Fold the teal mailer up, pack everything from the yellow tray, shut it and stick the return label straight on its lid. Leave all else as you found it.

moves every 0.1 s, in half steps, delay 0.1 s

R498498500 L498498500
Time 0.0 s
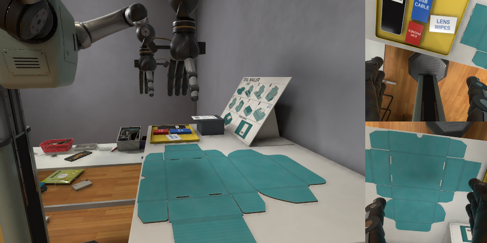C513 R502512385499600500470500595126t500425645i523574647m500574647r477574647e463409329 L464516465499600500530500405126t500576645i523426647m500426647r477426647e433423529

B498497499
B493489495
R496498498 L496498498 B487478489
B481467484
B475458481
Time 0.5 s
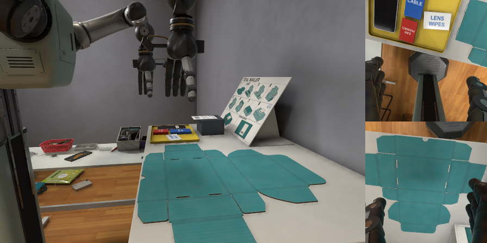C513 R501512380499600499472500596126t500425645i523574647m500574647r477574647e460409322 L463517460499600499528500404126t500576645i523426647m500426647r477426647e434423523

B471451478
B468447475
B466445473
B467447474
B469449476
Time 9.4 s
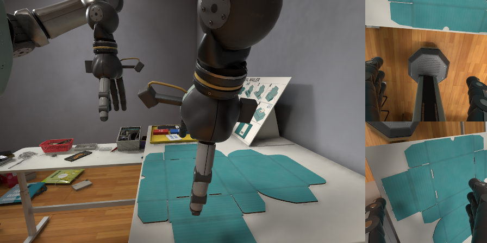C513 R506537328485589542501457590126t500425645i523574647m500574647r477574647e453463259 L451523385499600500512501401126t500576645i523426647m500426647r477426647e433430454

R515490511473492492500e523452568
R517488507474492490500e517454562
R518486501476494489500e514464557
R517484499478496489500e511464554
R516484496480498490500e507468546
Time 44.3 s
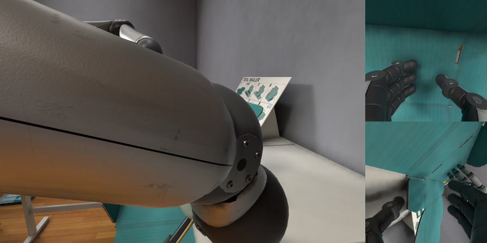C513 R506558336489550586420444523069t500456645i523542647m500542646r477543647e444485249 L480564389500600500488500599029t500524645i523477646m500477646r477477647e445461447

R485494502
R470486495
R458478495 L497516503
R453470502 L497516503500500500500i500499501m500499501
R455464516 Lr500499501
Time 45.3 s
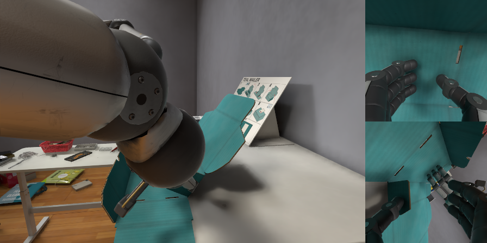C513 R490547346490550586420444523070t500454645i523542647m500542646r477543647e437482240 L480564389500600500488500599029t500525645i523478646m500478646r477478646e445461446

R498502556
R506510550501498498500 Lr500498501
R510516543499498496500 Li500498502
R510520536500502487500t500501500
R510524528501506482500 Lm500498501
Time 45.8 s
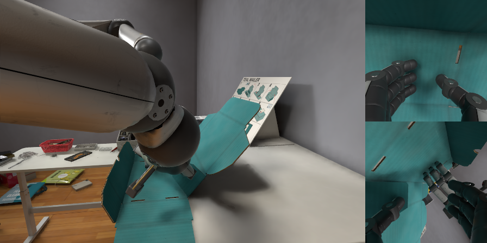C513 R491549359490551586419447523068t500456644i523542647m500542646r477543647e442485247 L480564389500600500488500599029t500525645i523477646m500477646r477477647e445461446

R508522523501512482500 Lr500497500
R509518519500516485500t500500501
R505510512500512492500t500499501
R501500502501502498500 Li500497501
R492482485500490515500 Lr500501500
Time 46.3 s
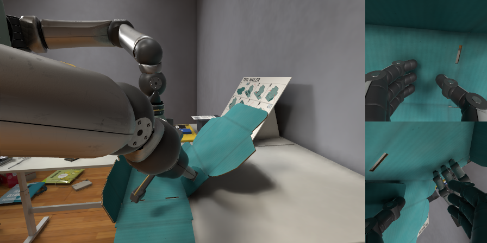C513 R493554364505550586415457530068t500457645i523543647m500542646r477543647e441490247 L480564389500600500488500599029t500524645i523477647m500477647r477475647e445461446

R485466466498482527500t500498500 Lr500502500
R484464451499486523500
R487472441 Lr500502500
R494486438499500504500e478476468 Lr500502500
R498496439499502504500
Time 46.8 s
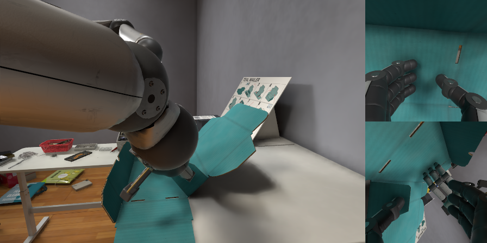C513 R489547352490550586420445523069t500455645i523543647m500542646r477543647e440485244 L480564389500600500488500599029t500524645i523477647m500477647r477477647e445461446

R480508435501506511500 Lm500497501
R454518432502510520500
R436518430501512525500 Li500497501r500499500
R430514435501512525500
R424510441503512526500 Lt500501500
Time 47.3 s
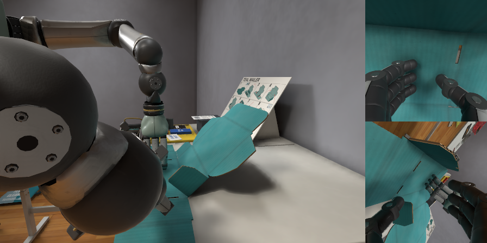C513 R479550333490548587431434529069t500455645i523543647m500542646r477543647e428482232 L480564389500600500488500599029t500524645i523477646m500477647r477478647e445461446

R419506452503512524500
R414512467501512525500 Li500496501
R416518489501512525500
R441518534503510526500
R470514570503510524500
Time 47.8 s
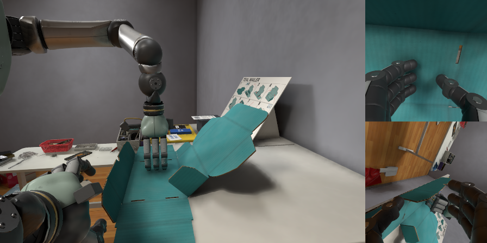C513 R457553325490545589452419535069t500455645i523543647m500542646r477543647e410480222 L480564389500600500488500599030t500525645i523477646m500477646r477477646e445461446

R503504553502506515500 Li500496502
R524494516e524502511
R540488498
R546488501
R530492503 Lt500500501m500496501
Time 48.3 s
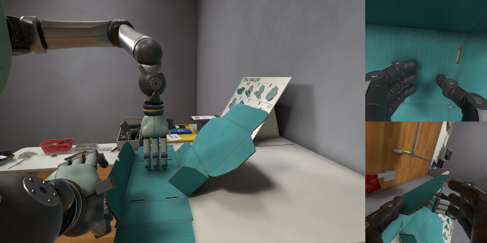C513 R462553333489542590461415535069t500455645i523543647m500542646r477543647e415482225 L480564389500600500488500599030t500525645i523477646m500477646r477477646e445461446

R511496504t500501500 Lr500499501
Li500495502
hold
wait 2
R501500502 Lt500501501
hold
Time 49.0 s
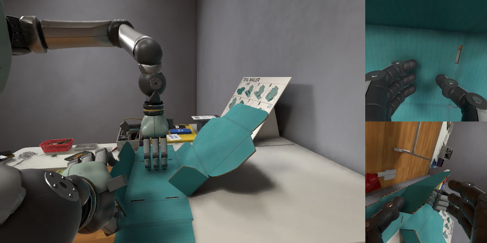C513 R464553333489543590461415535069t500455645i523543647m500542646r477543647e417483226 L480564389500600500488500599030t500524645i523477647m500476647r477477647e445461446

R501500502 Lm500498501
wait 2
R519490512t500499500
R538482526
R542482540
R531486547 Lr500499500
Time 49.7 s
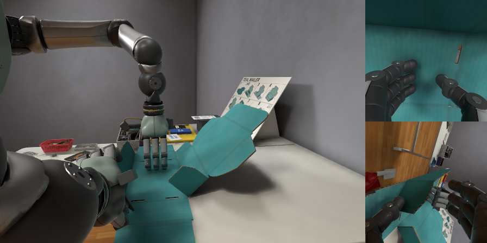C513 R467551335489542590461415535069t500456645i523543647m500542646r477543647e420484228 L480564389500600500488500599030t500524645i523477647m500476647r477477647e445461446

R521488553
R510492557 Li500495502m500499501
R497498558
R488502553
R480504546e513506512
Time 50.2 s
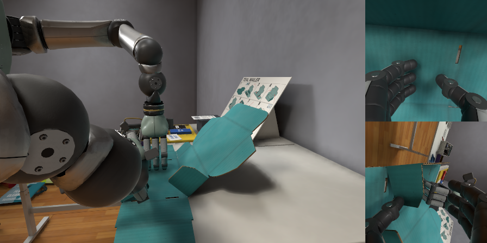C513 R473549350489543590461415535070t500455645i523543647m500542646r477543647e429487234 L480564389500600500488500599030t500524645i523477647m500476647r477477647e445461446

R476508539
R474510532 Li500494502r500501500
R474510523 Lt500502501r500501500
R474510515
R478510512t500501499
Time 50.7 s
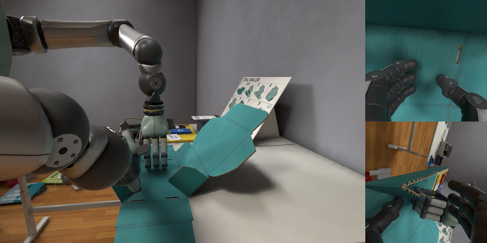C513 R467551359489543590461415536070t500455645i523543647m500542646r477543647e431489237 L480564389500600500488500599030t500524645i523477647m500477647r477477647e445461446

R488506507 Lm500499501
R498502501 Lr500499500
R517496491 Lt500502500
R536492478 Lm500500501
R541492462t500500501
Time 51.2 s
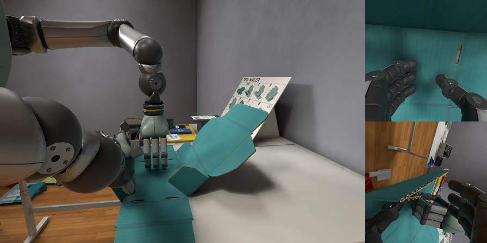C513 R466552359489543590461415535069t500456644i523543647m500542646r477543647e431490237 L480564389500600500488500599030t500525645i523477647m500477647r477477647e445461446

R536494450t500499501 L497514503
R524496442 L497506503
R511498443499500498500 L497494503t500501501i500493502
R504496447499492483500 L497482503i500493501
R504494453499480468500 L497468503t500501500i500494500m500498500r500498500
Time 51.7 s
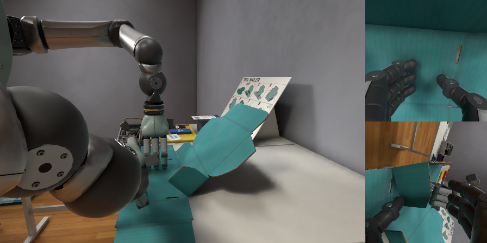C513 R474551347489543590461415536069t500455645i523543647m500542646r477543647e427487233 L480563389500600500488500599031t500526645i523477647m500477647r477477647e445461447

R504496466497472455500 L504446520499502498500t500502500i500500499m500497499r500497500
R509502478497470449500 L513430540493506496500i500502499m500498499e478450539
R514510490497470447500e521482513 L512438550483520488500i500503499e459456573
R518516495497468447500 L508456550474534482500e444480602
R518516501497468447500 L500476554469540478500e429506614
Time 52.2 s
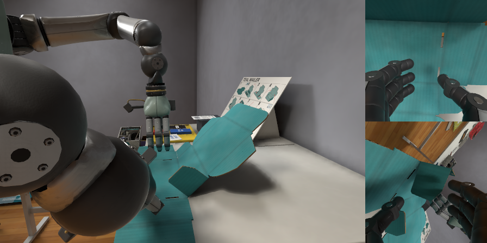C513 R477551337487549586423440522070t500455645i523543647m500542646r477543647e427481232 L482550395504600494495506600036t500528645i523472647m500474647r477474647e439451457

R518518503497468447500 L499484558467542477500
R515518505496468446500 L496492560469542478500i500501500
R515518505496470446500 L497498558469540478500
R516518503497470447500 L497502558467540477500
R516516503498470451500 L498504560467542477500
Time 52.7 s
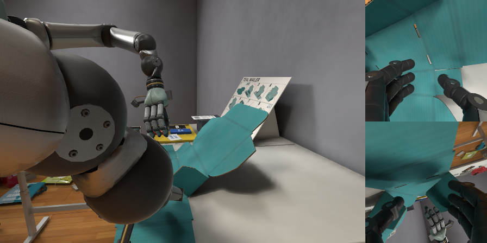C513 R482557337488558581401485496070t500455645i523543647m500542646r477543647e433479236 L483546410515591462536531588036t500528645i523474647m500474647r477474647e418456485

R510510503499482470500 L503506559469542478500
R502504501499494489500 L512510556469540478500
L526514544468540475500
L538518535468542475500
L543522524469542478500
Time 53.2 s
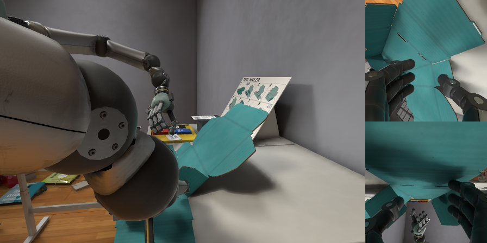C513 R484559337490561579402508481070t500455645i523543647m500542646r477543647e435479238 L486548424512571431572542556036t500528645i523474647m500474647r477474647e407465493

L547524518469540478500
L548524513471536479500
L548524508476530482500
L542520498485518489500
L533516487495506496500
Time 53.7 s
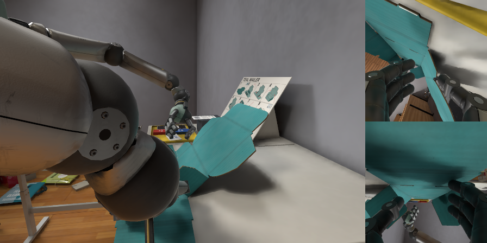C513 R484559337490561579402508482070t500455645i523543647m500542646r477543647e435479238 L499554429495549413592536515036t500528645i523474647m500474647r477474647e426477477

L518508489
hold
R498498501
hold
hold
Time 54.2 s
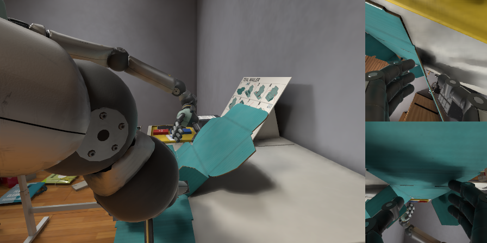C513 R484559337490561579402508482070t500455645i523543647m500542646r477543647e435479238 L504556427493547412593535511036t500528645i523474647m500474647r477474647e431481470

hold
R496498499
hold
R496498499
hold
hold
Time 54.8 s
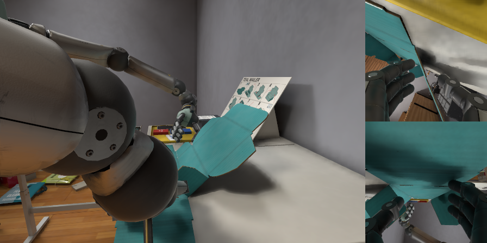C513 R484559337490561579402508482070t500455645i523543647m500542646r477543647e435479237 L504556427494547412593535512036t500528645i523474647m500474647r477474647e431481470

L494504458
L492510418t500497500i500502500m500502500r500502500
L492512403t500497499r500501500
L496508411t500492498i500504499m500504499r500504499
L498506430t500497500i500503500m500503500r500503500
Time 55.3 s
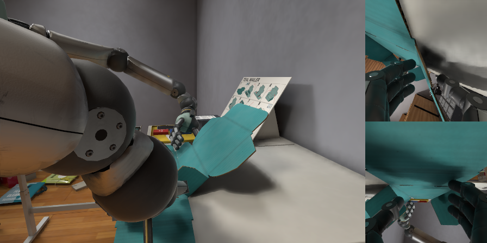C513 R484559337490561579402508482070t500455645i523543647m500542646r477543647e435479237 L503559411493547412593535512032t500526645i523475647m500476647r477475647e431482470

L498504451t500496500i500505500m500505500r500505500
L497500474t500496500i500504500
L498498493t500496500i500505500m500505500r500504500
Lt500496500i500505500m500505500r500505500
Lt500496500i500505500m500505500
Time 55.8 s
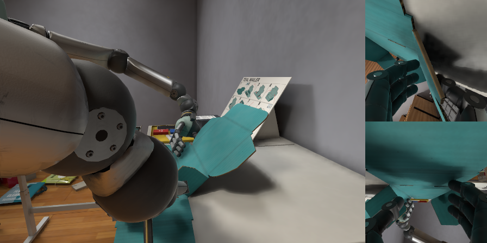C513 R484559337490561579402508482070t500455645i523543647m500542646r477543647e435479237 L503560402494547412593535512020t500520645i523482647m500482647r477481646e433484468

Lt500496500i500505500m500505500r500505500
Lt500496500i500505500m500505500r500505500
Lt500496500i500500499m500505500r500505500
Lt500501500i500499500m500505500r500505500
Lm500505500r500505500
